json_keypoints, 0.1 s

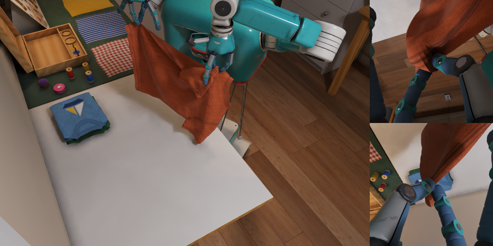R 377 -106 426, 5 -4 -100, 100 -2 5, 0, tips 0 -4 124, 75 0 122, 0 8 128, -81 0 120. L 382 189 360, 0 0 -100, -3 -100 -1, 2, tips 0 8 123, 75 0 122, 0 -7 123, -76 0 122. Base. Camera 1077 497 982, -55 -34 -76, -53 85 0
{"right": {"points": [371.3, -101.9, 546.2, 366.8, -106.0, 426.0, 386.8, -106.5, 426.9], "thumb": [0.0, -4.0, 124.5], "index": [75.5, 0.0, 121.6], "middle": [0.0, 8.1, 127.6], "ring": [-81.1, 0.0, 120.0]}, "left": {"points": [381.7, 188.6, 480.1, 381.8, 178.2, 360.1, 382.5, 200.2, 360.2], "thumb": [0.0, 8.3, 123.1], "index": [75.2, 0.0, 121.9], "middle": [0.0, -7.1, 122.8], "ring": [-75.7, 0.0, 121.8]}, "base": [0.0, 0.0, 0.000]}

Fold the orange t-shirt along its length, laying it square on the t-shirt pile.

{"right": {"points": [341.5, -88.9, 547.1, 334.0, -90.2, 426.9, 353.8, -93.1, 427.4], "thumb": [0.0, 6.8, 118.5], "index": [75.6, 0.0, 121.8], "middle": [0.0, -12.4, 116.7], "ring": [-85.0, 0.0, 117.7]}, "left": {"points": [386.5, 201.6, 479.8, 385.4, 192.2, 359.7, 388.4, 212.1, 359.8], "thumb": [0.0, 0.5, 119.0], "index": [76.1, 0.0, 122.0], "middle": [0.0, 3.3, 116.2], "ring": [-75.4, 0.0, 122.0]}, "base": [-0.2, 0.0, 0.000]}
